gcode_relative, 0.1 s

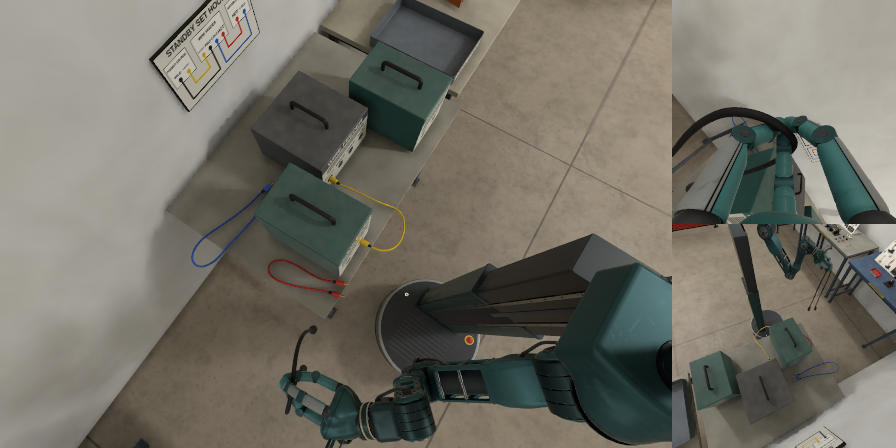R 401 -387 1380, 21 -97 -14, -83 -25 50, 0, tips 0 -6 154, 6 3 154, -5 3 155. Base. Camera 244 -365 2102, -21 -19 -96, -60 80 -3

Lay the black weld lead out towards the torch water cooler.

G91 G1 X0.0 Y0.0 Z0.0 A0.0 B0.0 C0.0 S52.0
M100 (base) -25.7 -0.1 0.8
